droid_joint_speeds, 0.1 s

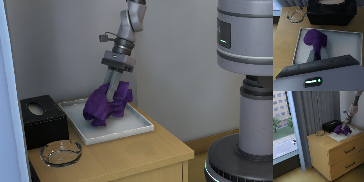R joints -10 71 89 118 16 32, 608 158 628, 41 28 -87, 56 -83 0, 15. Torso joints 61. Camera 701 1573 1136, -13 -93 -33, -99 15 -5

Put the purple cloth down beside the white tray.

[0.02, 0.25, -0.19, 0.16, 0.05, -0.20, 0.93, 0.000]
